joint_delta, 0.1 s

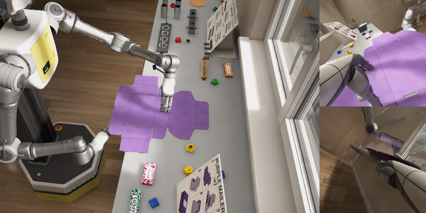R joints -15 21 -12 113 84 -50 -72, 416 -129 657, 29 53 -79, 38 70 61, 38, tips 30 105 101, 29 152 108, 5 166 110, -19 156 105. L joints 53 21 -35 68 77 -80 -42, 698 54 800, -13 -2 -99, -14 99 0, 104, tips 9 10 133, 25 -108 136, 7 -112 135, -11 -113 131. Torso joints 691. Base. Camera 784 -1111 2056, -6 67 -74, 99 11 2

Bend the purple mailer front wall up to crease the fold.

R500464462519432523537501t500500500i500502498r500500501 L503497495493496498502500t500500500i500495499m498498500 B500500500
